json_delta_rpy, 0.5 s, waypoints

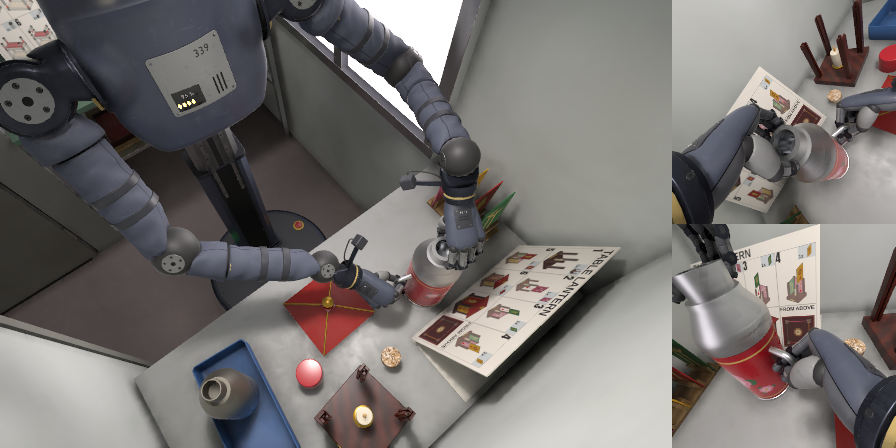R 511 203 114, 0 77 -64, 100 0 0, 0, tips 15 51 120, 23 47 125, 5 38 119, -10 43 56, -22 42 51. L 540 279 258, -1 1 -100, -91 42 1, 50, tips 16 -15 125, 21 -82 125, 3 -78 125, -13 -73 122, -27 -75 109. Base. Camera 690 -97 1064, -38 24 -89, 58 82 -2

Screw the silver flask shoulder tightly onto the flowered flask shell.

{"right": {"position": {"x": 0.7, "y": -0.8, "z": 0.4}, "rotation": {"roll": -0.1, "pitch": 0.0, "yaw": -0.1}, "thumb": {"thumb_x": 6.1, "thumb_y": 28.1, "thumb_z": -18.0}, "index": {"index_x": -6.5, "index_y": -19.0, "index_z": -10.5}, "middle": {"middle_x": -0.9, "middle_y": -7.9, "middle_z": -5.3}, "ring": {"ring_x": -0.9, "ring_y": -0.3, "ring_z": 0.6}, "little": {"little_x": 0.3, "little_y": 0.0, "little_z": -0.1}}, "left": {"position": {"x": -0.6, "y": 0.1, "z": -1.4}, "rotation": {"roll": -0.7, "pitch": -0.3, "yaw": -60.2}, "grip": 0.36, "thumb": {"thumb_x": -1.2, "thumb_y": -21.9, "thumb_z": -4.1}, "index": {"index_x": 0.0, "index_y": 17.0, "index_z": -2.0}, "middle": {"middle_x": 0.6, "middle_y": 6.5, "middle_z": -1.3}, "ring": {"ring_x": 0.0, "ring_y": 0.2, "ring_z": 0.0}, "little": {"little_x": 0.1, "little_y": 0.2, "little_z": 0.0}}, "base": {"forward": -0.1, "left": 0.0, "turn_left": 0.0}}
